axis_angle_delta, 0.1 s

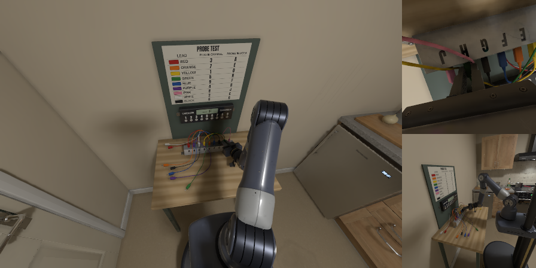R 587 -96 940, 93 20 -30, -22 98 0, 12. Base. Head -8 45. Camera 22 142 1609, 70 -10 -71, -14 -99 0

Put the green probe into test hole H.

position: 0.0 -0.1 0.0; rotation: 0.12 0.99 0.00 0.6; gripper: 2.2
base: 0.0 0.0 0.0
head: 0.1 0.1
